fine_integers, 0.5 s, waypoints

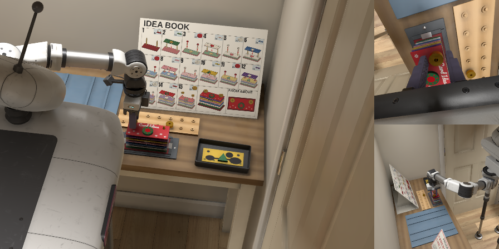R 660 -173 91, 0 0 -100, 100 -4 0, 32. Base. Camera -738 -356 1434, 72 1 -69, 8 -99 7
65960,-17341,9053,22695,21716,-1,3236,0,0,0

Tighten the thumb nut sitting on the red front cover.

65961,-17357,8971,22399,22011,-29,936,-6,11,1
